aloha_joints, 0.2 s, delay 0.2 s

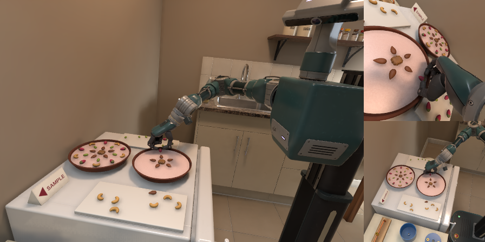R joints 83 58 -100 120 48 -55 55, 509 -125 39, 0 -2 -100, 94 35 -1, 10, tips 18 29 107, 18 63 109, 7 44 67, -10 40 61, -22 40 55. Torso joints 682. Base. Camera 369 579 432, 7 -94 -33, -99 -11 9
[1.445, 1.005, -1.737, 2.089, 0.835, -0.952, 0.967, 0.10, 0.018, 0.029, 0.107, 0.018, 0.063, 0.109, 0.007, 0.044, 0.067, -0.010, 0.040, 0.061, -0.022, 0.040, 0.055, 0.682, 0.000, 0.000, 0.000]

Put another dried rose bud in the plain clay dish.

[1.579, 1.107, -1.819, 1.924, 1.322, -0.729, 0.245, 0.11, 0.018, 0.029, 0.107, 0.017, 0.065, 0.108, 0.007, 0.044, 0.073, -0.010, 0.041, 0.065, -0.021, 0.039, 0.059, 0.680, 0.000, 0.000, 0.000]
